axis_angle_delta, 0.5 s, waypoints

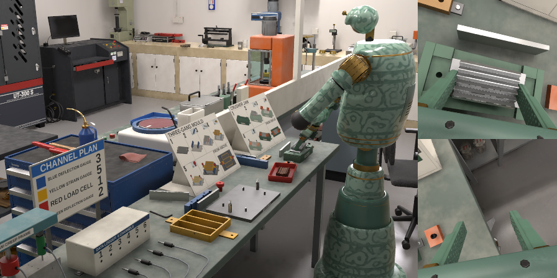R 326 -335 944, 42 -9 -90, -22 -98 0, 66. L 348 -4 863, 48 -7 -87, 0 -100 8, 86. Base. Camera -482 2400 1669, 47 -83 -29, -87 -49 -1

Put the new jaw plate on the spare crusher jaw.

right position: -0.1 0.1 0.1; rotation: 0.17 -0.98 0.09 0.1
left position: -0.4 0.2 0.1; rotation: 0.98 -0.19 -0.07 1.7; gripper: 7.6
base: 0.0 0.0 0.0
